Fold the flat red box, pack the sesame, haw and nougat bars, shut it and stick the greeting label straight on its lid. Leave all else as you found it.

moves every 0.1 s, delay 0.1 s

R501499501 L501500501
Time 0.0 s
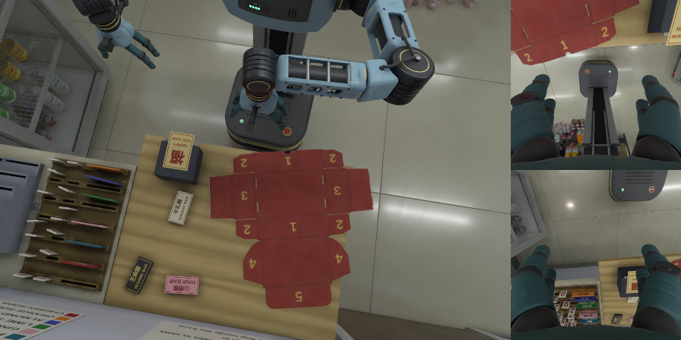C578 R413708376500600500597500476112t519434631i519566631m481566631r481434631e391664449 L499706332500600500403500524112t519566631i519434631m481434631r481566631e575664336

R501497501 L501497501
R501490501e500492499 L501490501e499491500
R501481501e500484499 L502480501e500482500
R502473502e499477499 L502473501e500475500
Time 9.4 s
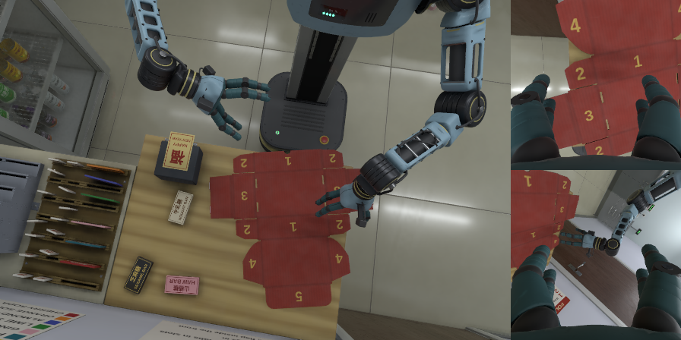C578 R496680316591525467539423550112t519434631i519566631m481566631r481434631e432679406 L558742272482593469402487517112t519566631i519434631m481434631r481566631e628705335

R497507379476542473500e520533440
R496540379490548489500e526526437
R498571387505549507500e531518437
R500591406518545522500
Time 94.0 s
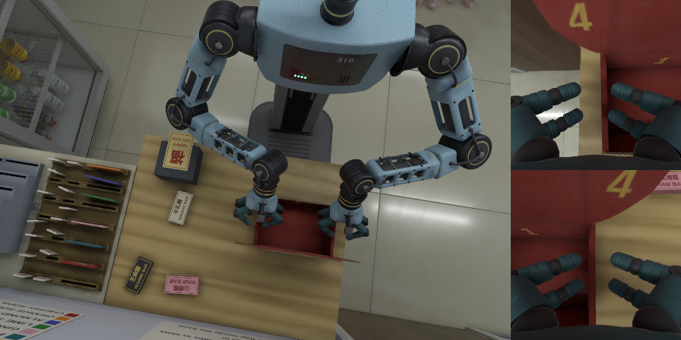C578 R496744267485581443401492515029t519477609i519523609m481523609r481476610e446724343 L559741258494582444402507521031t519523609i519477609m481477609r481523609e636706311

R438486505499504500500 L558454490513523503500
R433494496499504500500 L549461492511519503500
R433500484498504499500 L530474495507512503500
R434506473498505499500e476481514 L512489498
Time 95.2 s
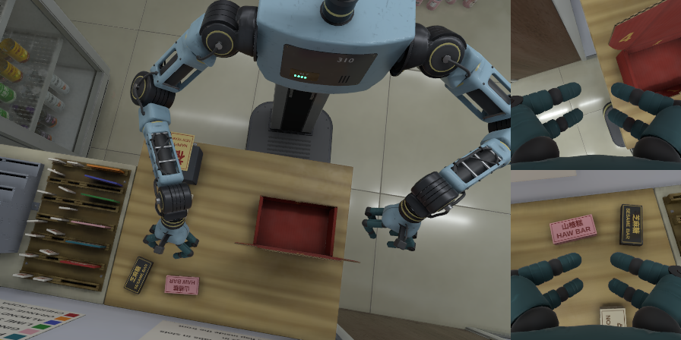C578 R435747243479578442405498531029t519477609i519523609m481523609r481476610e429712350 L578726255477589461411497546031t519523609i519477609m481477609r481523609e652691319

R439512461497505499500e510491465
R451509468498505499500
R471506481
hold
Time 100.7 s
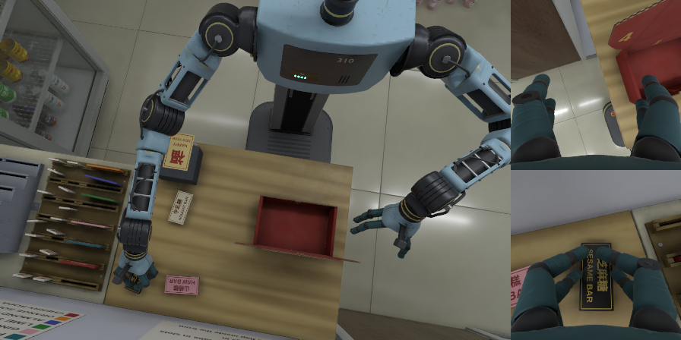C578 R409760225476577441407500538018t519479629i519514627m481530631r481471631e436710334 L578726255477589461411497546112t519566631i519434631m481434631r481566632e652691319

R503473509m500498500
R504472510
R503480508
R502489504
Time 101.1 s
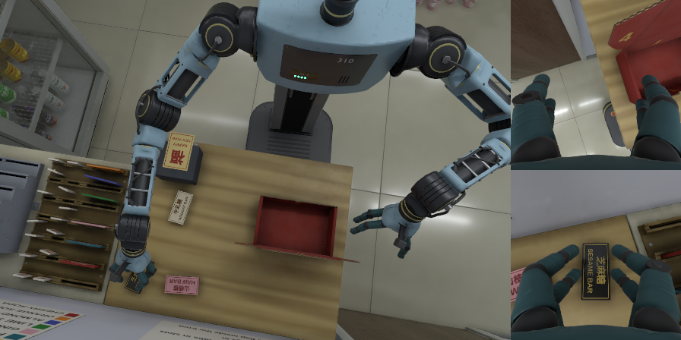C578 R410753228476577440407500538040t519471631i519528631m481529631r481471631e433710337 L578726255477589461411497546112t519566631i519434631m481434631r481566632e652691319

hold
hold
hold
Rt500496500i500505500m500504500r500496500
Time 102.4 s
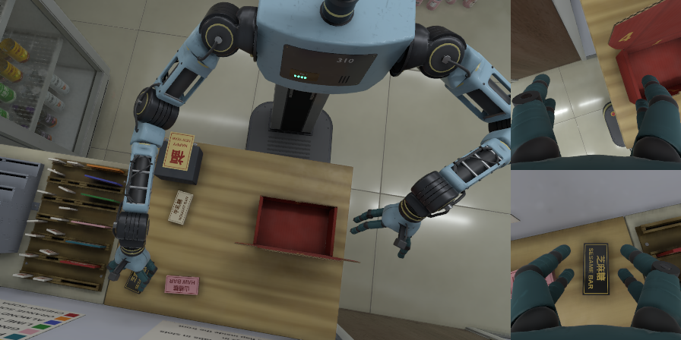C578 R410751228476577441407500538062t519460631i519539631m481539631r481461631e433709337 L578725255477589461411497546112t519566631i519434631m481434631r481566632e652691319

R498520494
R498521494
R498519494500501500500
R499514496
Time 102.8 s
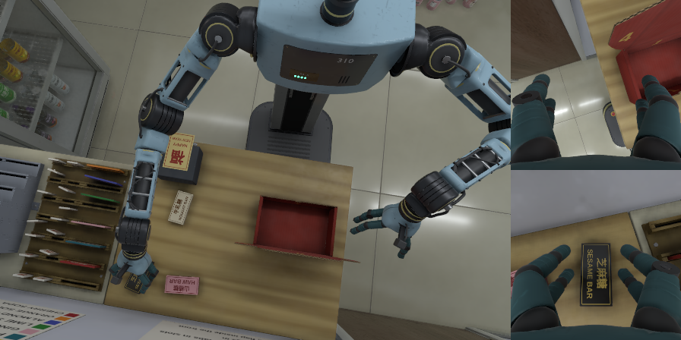C578 R409759226476577441407500538062t519460631i519539631m481539631r481461631e436710334 L578726255477589461411497546112t519566631i519434631m481434631r481566632e652691319

hold
hold
hold
hold
hold
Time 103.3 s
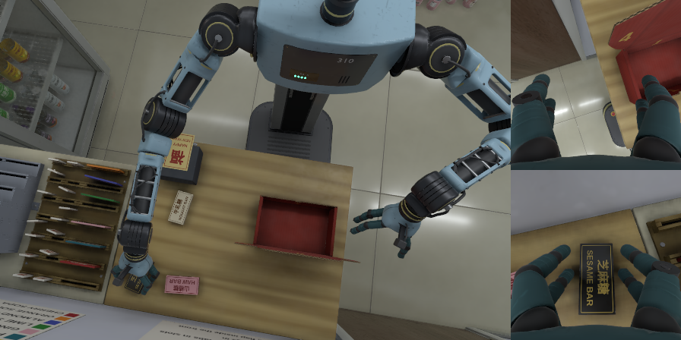C578 R409761225476578442408500539062t519460631i519539631m481539631r481461631e438710331 L578726255477589461411497546112t519566631i519434631m481434631r481566632e652691319

Rt500510500i500490500m500490500r500510500
Rt500505499i500492499m500492499r500508499
Rt500502500i500497500m500497500r500503500
Rt500505500i500495500m500495500r500505500
Rt500510499i500488498m500487498r500513498
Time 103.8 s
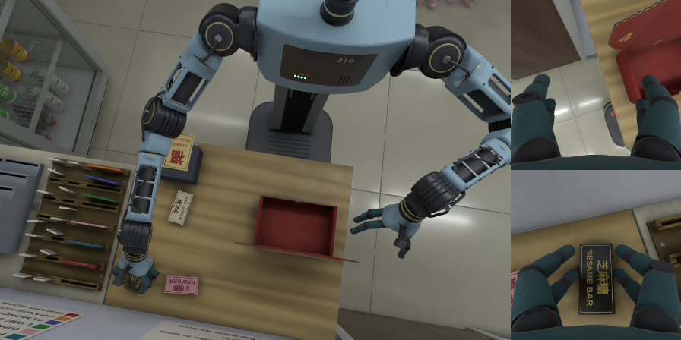C578 R409761225476578442408500539051t519465631i519533631m481533631r481467631e438710332 L578726255477589461411497546112t519566631i519434631m481434631r481566632e652691319

Rt500520495i500473492m500473492r500527492
Rt500522492i500467487m500466487r500534487
Rt500496501i500506502m500498500r500501500
R501494503
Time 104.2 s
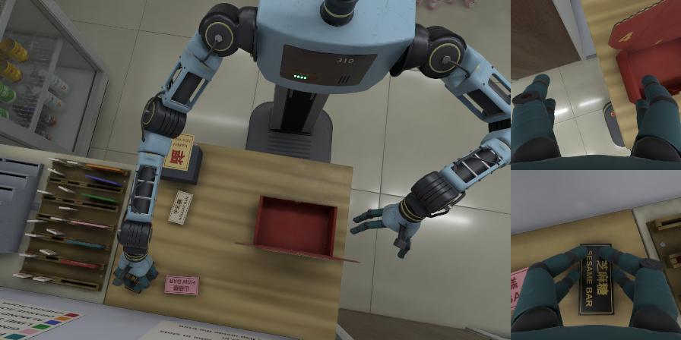C578 R409761225476578442408500539005t519486626i519507624m481529630r481471631e438710332 L578726255477589461411497546112t519566631i519434631m481434631r481566632e652691319

R502485506
R503477508r500502500e488495509
R504472509r500503500e487494510
R503475509i500502500m500497500
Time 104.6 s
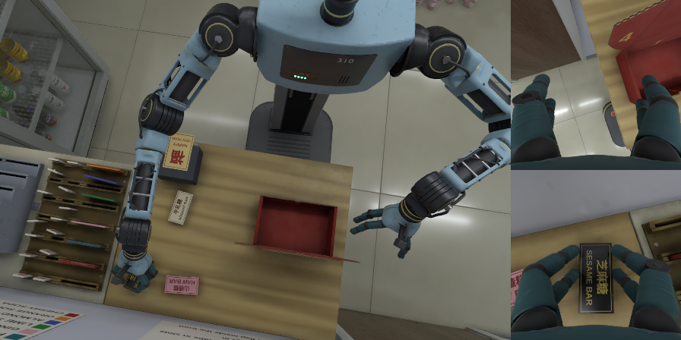C578 R409757226476577442408500539039t519472631i519527631m481531631r481469631e436710334 L578726255477589461411497546112t519566631i519434631m481434631r481566632e652691319

R502484506r500504500
R501492503m500496500
hold
Rm500495500r500505499
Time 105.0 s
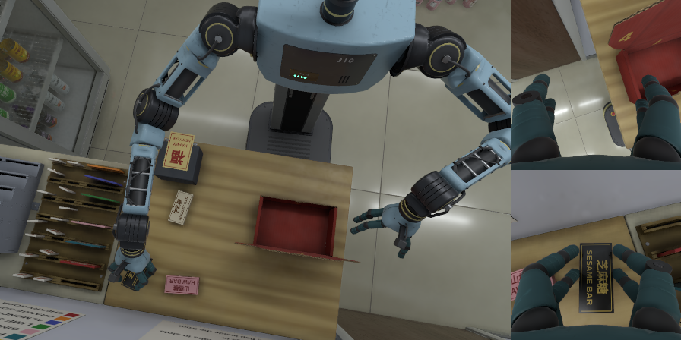C578 R410751228476578442408500539041t519472631i519529631m481531632r481470632e433708336 L578726255477589461411497546112t519566631i519434631m481434631r481566632e652691319

Rm500495499
hold
R511497507500494500500m500494499r500505499
R532494519500481500500r500506499
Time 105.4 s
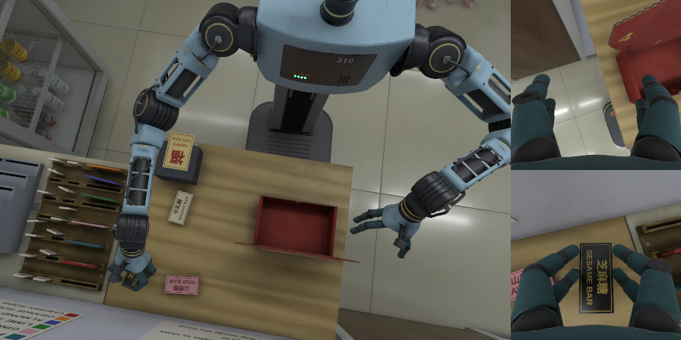C578 R410751228476578442408500538041t519472631i519529631m481530632r481470631e433708336 L578726255477589461411497546112t519566631i519434631m481434631r481566632e652691319

R552491531500469500500m500494499
R564488538500461500500
R569487540501458500500m500493499
R570487539501458500500r500507499
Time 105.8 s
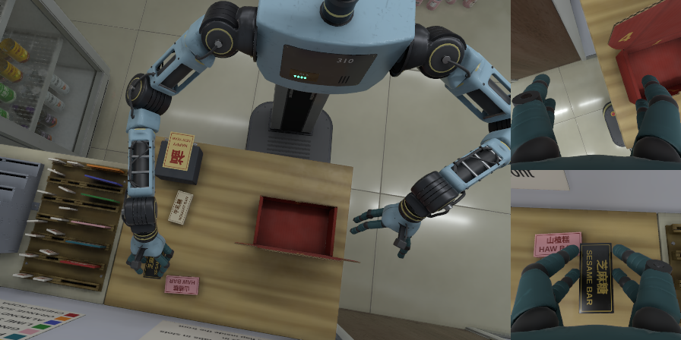C578 R430748239500577437400499499041t519471631i519529631m481530632r481470631e426708350 L578725255477589461411497546112t519566631i519434631m481434631r481566632e652691319

R570488538501458499500m500493498r500507498
R570488538501458499500e488488515
R570488538501457499500m500493498
R570487538500457499500m500492498r500508498
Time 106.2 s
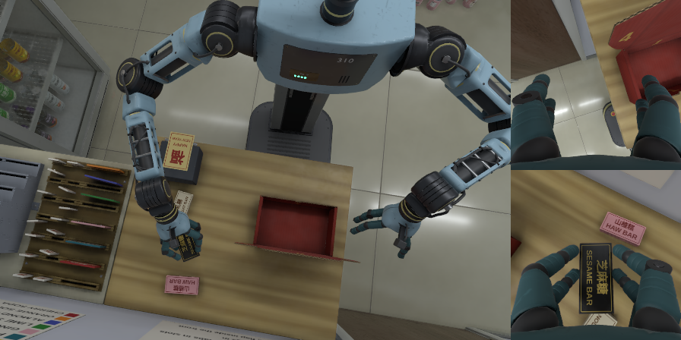C578 R452744250526578443409499457041t519471631i519529631m481530631r481470631e422705356 L578726255477589461411497546112t519566631i519434631m481434631r481566632e652691319

R570488538500457499500r500508499
R570487537500458499500
R572489532501457499500
R574491523501456499500m500492499
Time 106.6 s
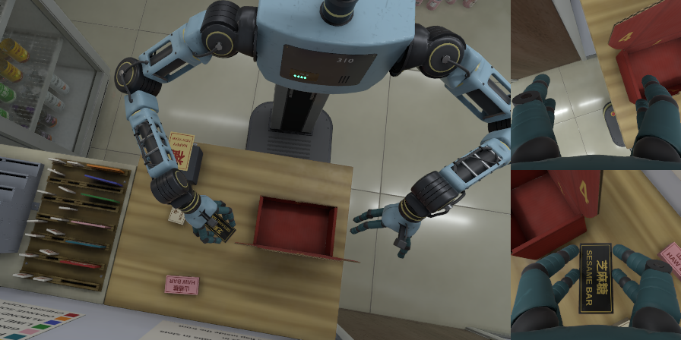C578 R479740264552578465446499416041t519471631i519529631m481530631r481470631e422705354 L578725255477589461411497546112t519566631i519434631m481434631r481566632e652691319

R577494511501459499500r500509499
R579496500500469499500
R580498492500480499500m500491499
R579500489r500509498
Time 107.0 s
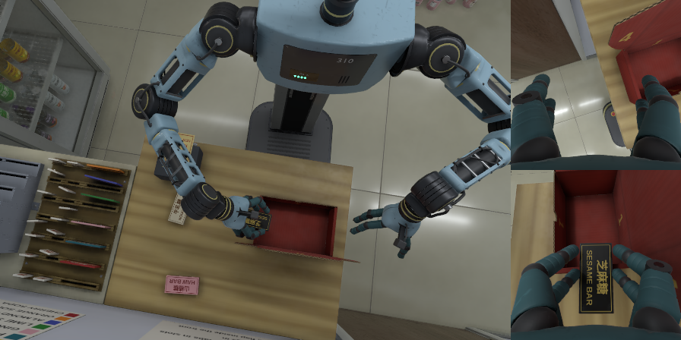C578 R502739266562578488480500402041t519471631i519529631m481530631r481470631e431710341 L578726255477589461411497546112t519566631i519434631m481434631r481566632e652691319

R571507489
R555521492r500510498
R536536494m500490498
R518548496
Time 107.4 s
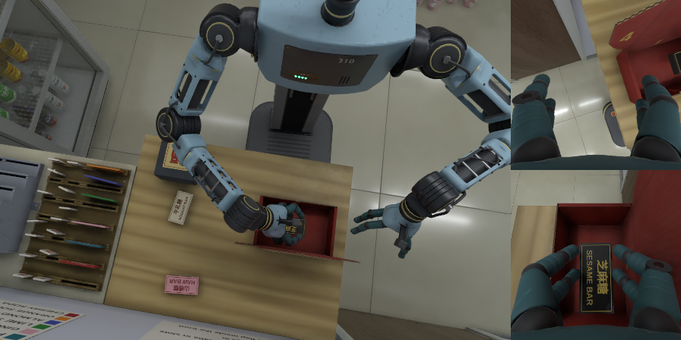C578 R526743262562578492486500401041t519471631i519529631m481530631r481471631e446715328 L578726255477589461411497546112t519566631i519434631m481434631r481566632e652691319

R507549498
R501541500
R500527501m500489498r500510498
R499514501
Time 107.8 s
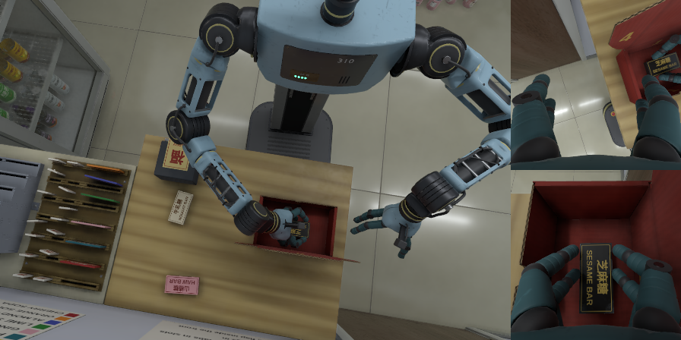C578 R529759262563578491486500401041t519471631i519529631m481530631r481471631e452720330 L578726255477589461411497546112t519566631i519434631m481434631r481566632e652691319

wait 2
Rr500511498
Rm500489498
hold
Rm500488498
R498500501m500488497
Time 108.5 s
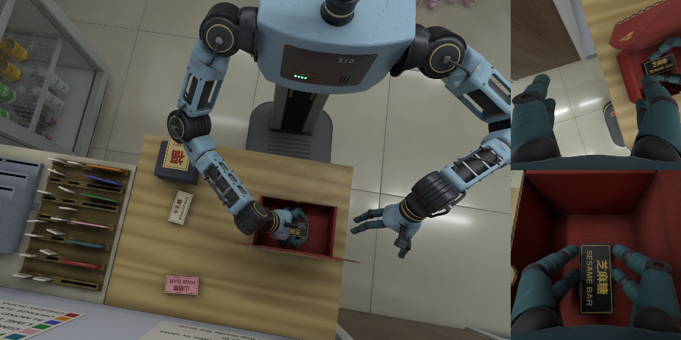C578 R529761261562578491485500401041t519471631i519529631m481530631r481471631e452720330 L578726255477589461411497546112t519566631i519434631m481434631r481566632e652691319

hold
Rr500511497
Rm500488497
Rr500512497
hold
Rt500495500i500505500m500493498r500507498
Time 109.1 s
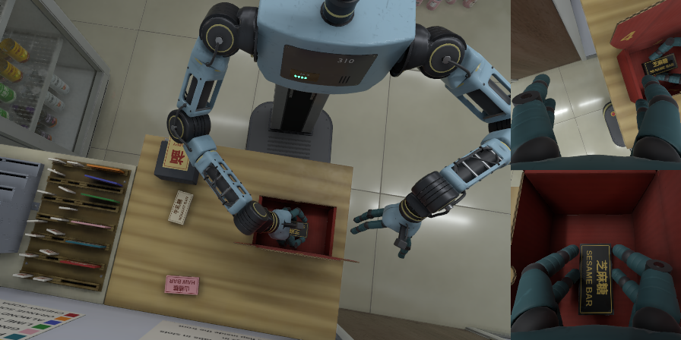C578 R529761261562578491485500401041t519471631i519529631m481529631r481470631e452720330 L578726255477589461411497546112t519566631i519434631m481434631r481566632e652691319

Rt500493500i500507500m500497499r500504499
Rt500493500m500498499r500502499
Rm500499499r500502499
Rm500500499r500501500
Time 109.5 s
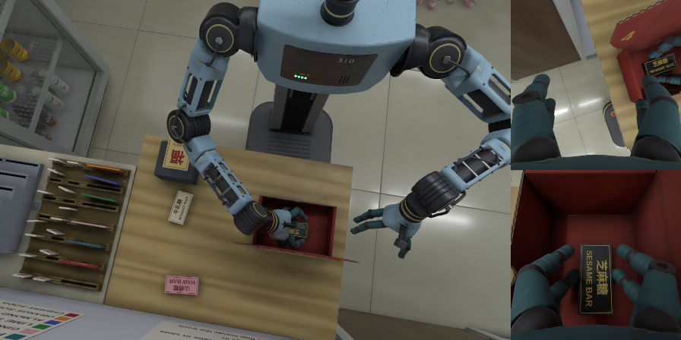C578 R529761261562578491485500401053t519465631i519534631m481530631r481469631e452720330 L578726255477589461411497546112t519566631i519434631m481434631r481566632e652691319

Rr500500499
Rm500501500r500499500
Rm500502500r500498500
Rm500502501r500497501
Rm500503501r500497501
Rm500503501r500497501
Rm500503500r500497500
R499497501t500496500i500505500m500506500r500494500
R498479502t500484500i500516500m500517500r500483500
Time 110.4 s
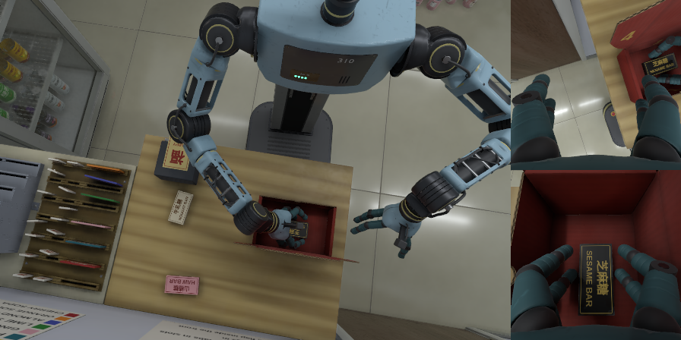C578 R529761261562578491485500401056t519463631i519536631m481536631r481464631e452720330 L578726255477589461411497546112t519566631i519434631m481434631r481566632e652691319

R495457504t500473500i500528500m500528500r500472500
R488442511t500478500i500524500m500523500r500477500
R479441518t500487500i500518499m500518499r500482499e474483502
R464455524t500493499
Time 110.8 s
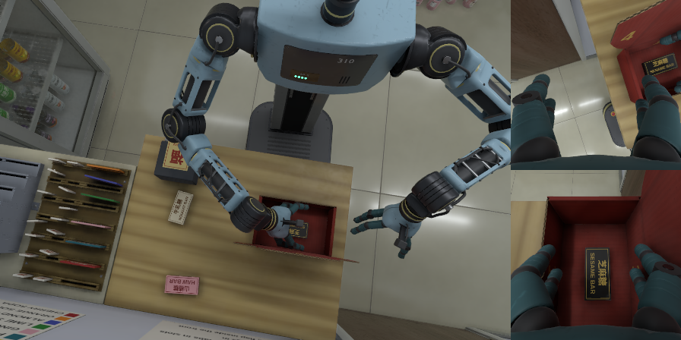C578 R526747263562578490485500401104t519439632i519560632m481559632r481441632e449718330 L578726255477589461411497546112t519566631i519434631m481434631r481566632e652691319

R450472526
R437489527501500500500
R431499525501502500500
R427503521501507500500
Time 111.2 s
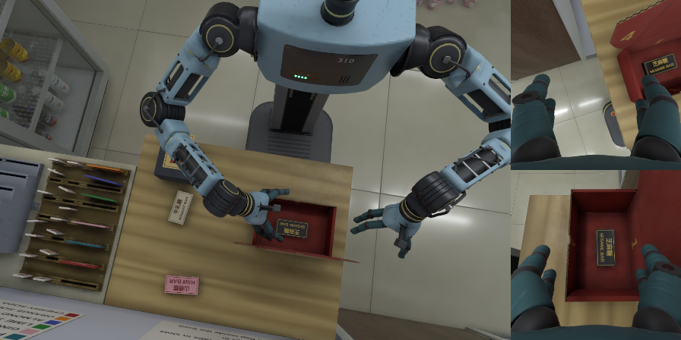C578 R509738271562578490484499401112t519434631i519566631m481566631r481434631e436713337 L578726255477589461411497546112t519566631i519434631m481434631r481566632e652691319

R426503516501513500500
R429503506501519500500
R434504494500524500500
R444508475500529501500
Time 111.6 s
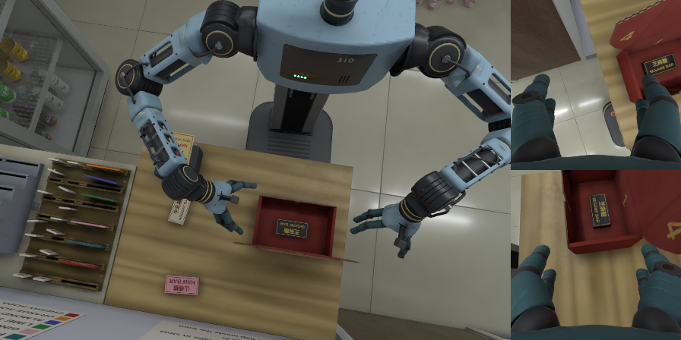C578 R484739275560577480468500405112t519434631i519566631m481566631r481434631e422704355 L578725255477589461411497546112t519566631i519434631m481434631r481566632e652691319

R453511458500534501500
R459514446500538501500
R463515440500539500500
R464515438500540500500
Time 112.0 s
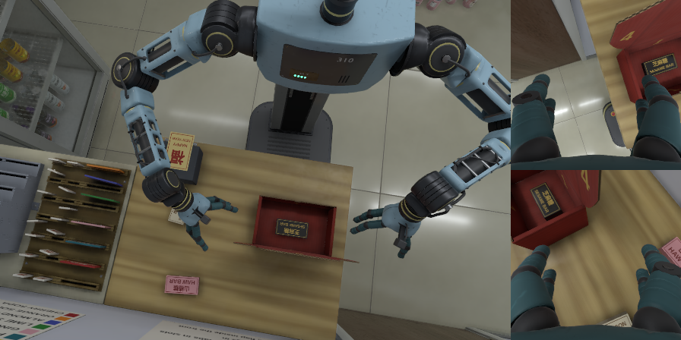C578 R466744258545578456430501429112t519434631i519566631m481566631r481434631e421704356 L578726255477589461411497546112t519566631i519434631m481434631r481566632e652691319

R464514438499540501500
R464514438499540501500
R465514438499540501500
R465514437499540501500
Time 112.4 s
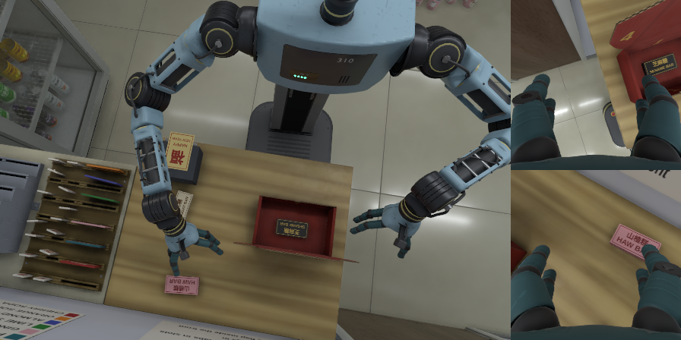C578 R452749236521578441405501468112t519434631i519566631m481566631r481434631e429710344 L578725255477589461411497546112t519566631i519434631m481434631r481566632e652691319

R467514439499539502500
R477509456499529502500
R490504477
R498500494499506501500
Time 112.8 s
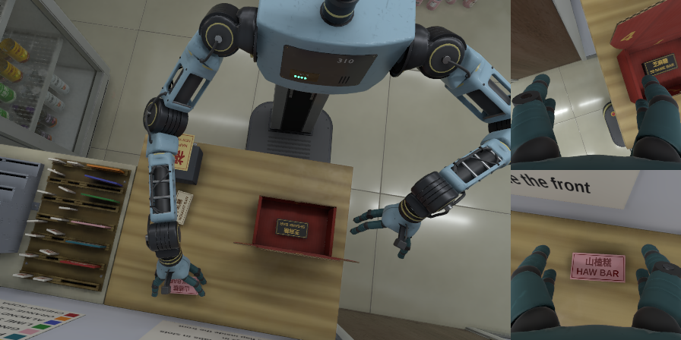C578 R443753220500578438400501502112t519434631i519566631m481566631r481434631e438711332 L578726255477589461411497546112t519566631i519434631m481434631r481566632e652691319

hold
hold
hold
hold
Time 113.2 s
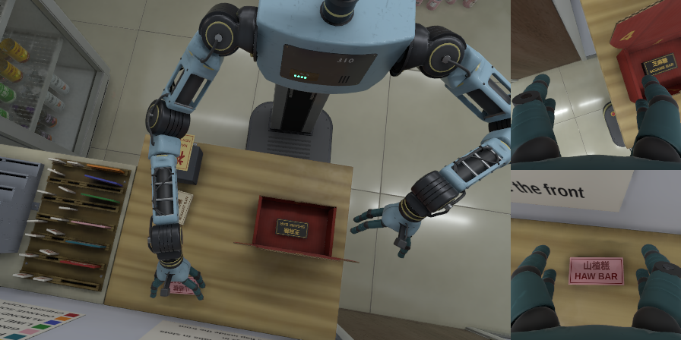C578 R442753219497578437400500505112t519434631i519566631m481566631r481434631e440711330 L578725255477589461411497546112t519566631i519434631m481434631r481566632e652691319

R501499500
R502499500
hold
hold
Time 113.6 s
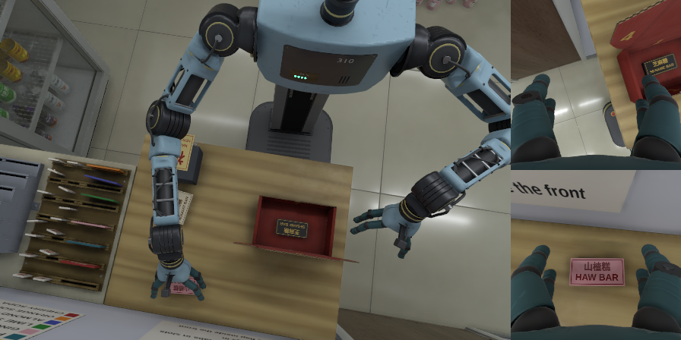C578 R443753219497578437400500505112t519434631i519566631m481566631r481434631e440711330 L578726255477589461411497546112t519566631i519434631m481434631r481566632e652691319

hold
R499508499500501500500
R499516498500502500500
R499523497500503500500
R499523497
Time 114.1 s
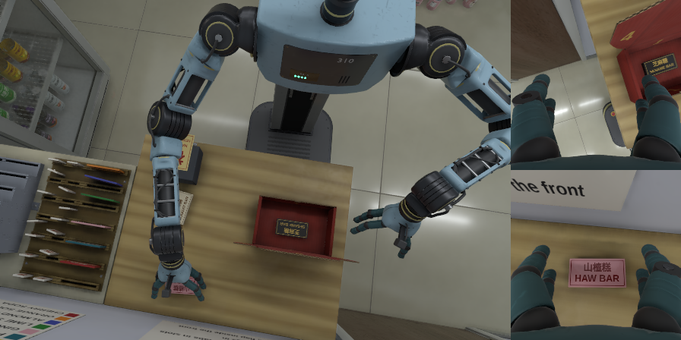C578 R443755218497578437400500506112t519434631i519566631m481566631r481434631e441712330 L578726255477589461411497546112t519566631i519434631m481434631r481566632e652691319

R499516498
hold
hold
hold
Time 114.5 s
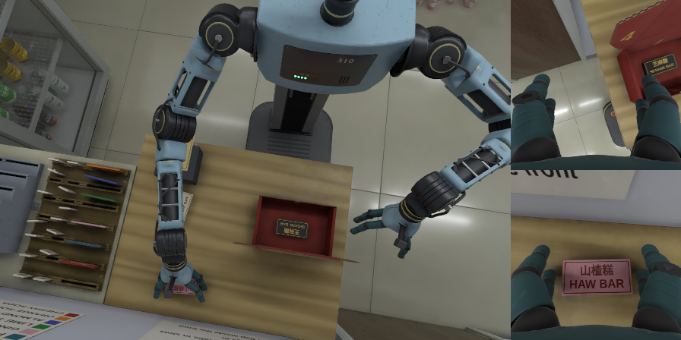C578 R442762217496578437400500507112t519434631i519566631m481566631r481434631e444713328 L578726255477589461411497546112t519566631i519434631m481434631r481566632e652691319

hold
hold
hold
R499499502500501500500
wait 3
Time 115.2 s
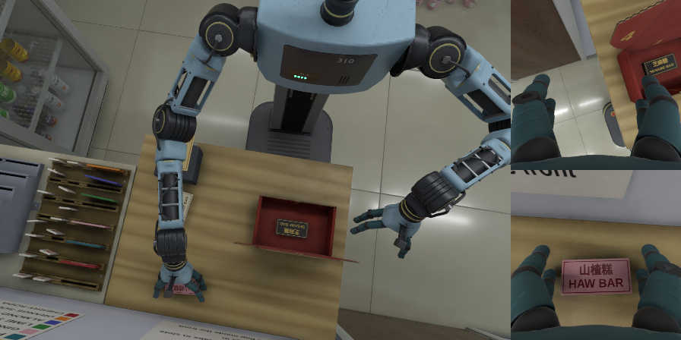C578 R442761217495578437400500508112t519434631i519566631m481566631r481434631e444713328 L578726255477589461411497546112t519566631i519434631m481434631r481566632e652691319

Rt500507500i500494500m500493500r500506500
Rt500509502i500493502m500494502r500507502
Rt500512503i500483504m500482504r500518504
Rt500504500i500496500m500495500r500504500
Rm500498499
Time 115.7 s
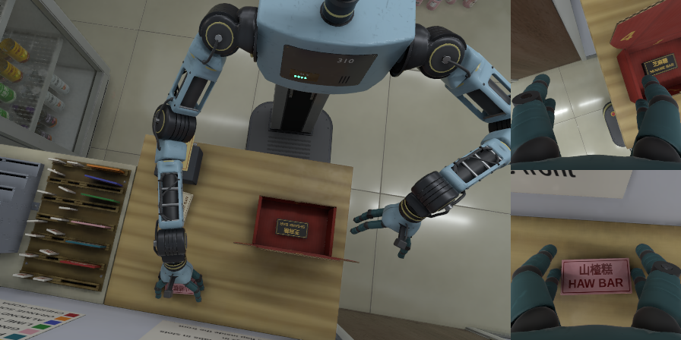C578 R442761217495578437400500508095t519444633i519556633m481556633r481444633e444713328 L578726255477589461411497546112t519566631i519434631m481434631r481566632e652691319

Rt500499498i500502497m500506498r500494498
Rt500502499i500500498
Ri500497499
Rt500506501i500490502m500488502r500512502
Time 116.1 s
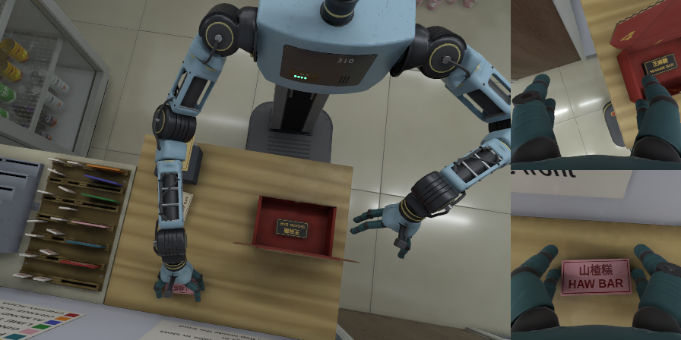C578 R442761217495578437400500508093t519446631i519555631m481561631r481439631e444713328 L578726255477589461411497546112t519566631i519434631m481434631r481566632e652691319

Rt500516501i500475502m500471502r500529502
Rt500500499i500499500m500496500r500504500
Rt500501499i500499499m500498500r500502500
R500497502t500491499i500512498m500499499r500501499e497497499
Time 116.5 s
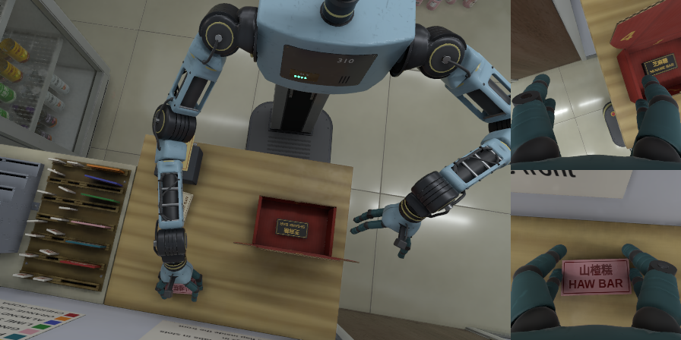C578 R442762217495578437400500508073t519453632i519543633m481555632r481445632e444713328 L578726255477589461411497546112t519566631i519434631m481434631r481566632e652691319

R501484506m500498499r500503499
R502470512m500497499
R506466522r500504499
R510470532m500496500
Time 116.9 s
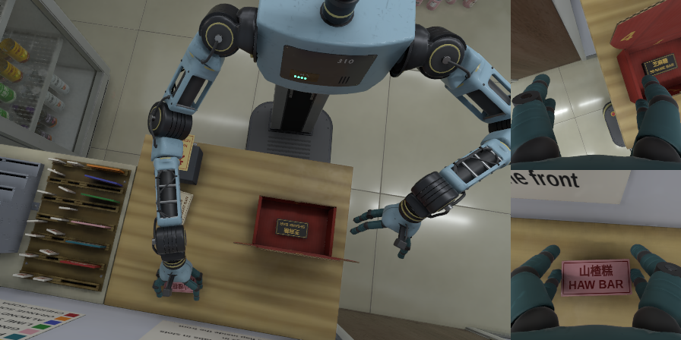C578 R443754220495578437400500508089t519447631i519552631m481555630r481445631e439712332 L578726255477589461411497546112t519566631i519434631m481434631r481566632e652691319

R517477546500501500500m500496500r500505500
R523480558500502500500m500495500e476502542
R527482566500503500500r500505501e475499546
R529482569r500505501
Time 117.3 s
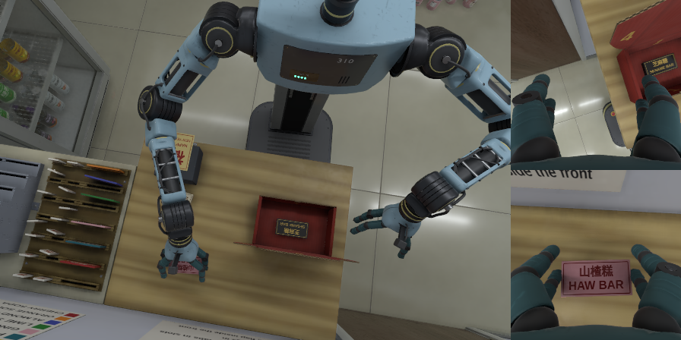C578 R449747238493577437401500511090t519447631i519553631m481555630r481445630e431713346 L578726255477589461411497546112t519566631i519434631m481434631r481566632e652691319

R529482570501502500500m500494501r500506501
R530482569501502499500
R534484562501502500500m500494502r500506502
R540487551501502500500r500507502
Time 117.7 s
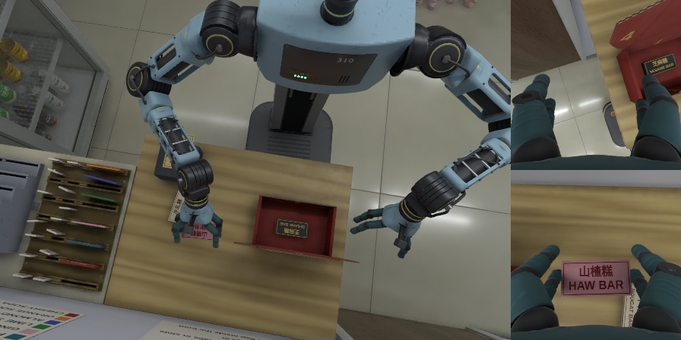C578 R458742259492577437401500513090t519447631i519553631m481555630r481445630e426711357 L578726255477589461411497546112t519566631i519434631m481434631r481566632e652691319

R551491531501502500500m500493502e515517492
R563495512e532529471
R572497497e546535457
R576498491m500492502e555533452
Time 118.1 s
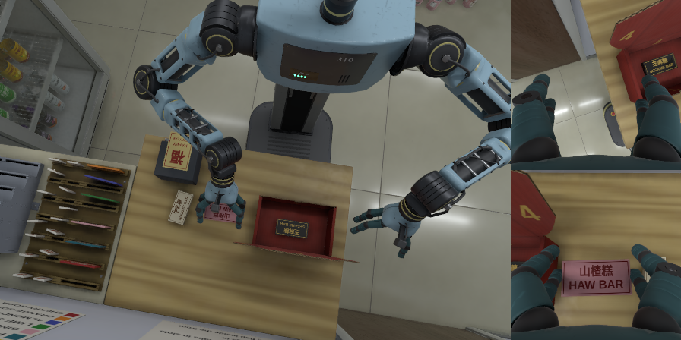C578 R476739268490578438401500515090t519447631i519553631m481555631r481445631e429715358 L578725255477589461411497546112t519566631i519434631m481434631r481566632e652691319

R576499488r500508502e559526453
R575499487500500499500e560518455
R574499485m500492501e561510458
R572502484e559504464
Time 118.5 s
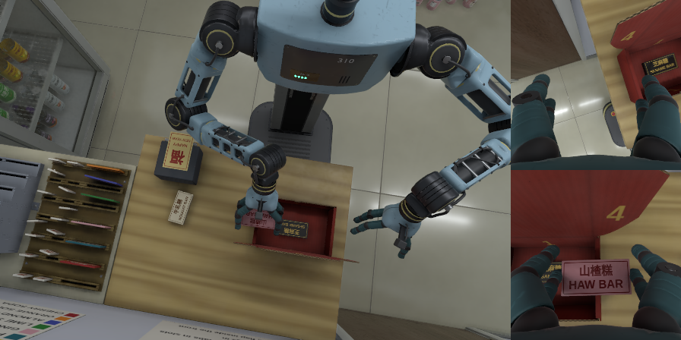C578 R502739264490578438401499516090t519447631i519553631m481555631r481445631e449725342 L578726255477589461411497546112t519566631i519434631m481434631r481566632e652691319

R561512486m500491501r500509501e549502475
R546523488
R527537492
R512544495
